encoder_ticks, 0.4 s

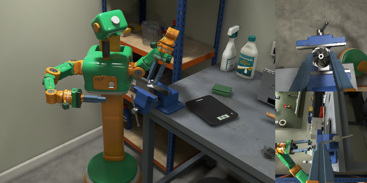R joints 105 20 -113 47 19 72 0, 456 48 1021, -8 99 -7, -1 -7 -100, 0. L joints -2 137 22 66 -27 98 -39, 344 265 1071, 34 -35 -87, -71 -71 1, 35. Torso joints 632. Camera 1660 280 1765, -86 -6 -50, -7 100 1
3247,2281,765,2577,2259,2862,2046,0,2028,3610,2302,2802,1746,3168,1606,35,632

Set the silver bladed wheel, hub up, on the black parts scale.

3247,2281,765,2577,2259,2862,2046,0,2034,3610,2302,2809,1747,3167,1611,31,632
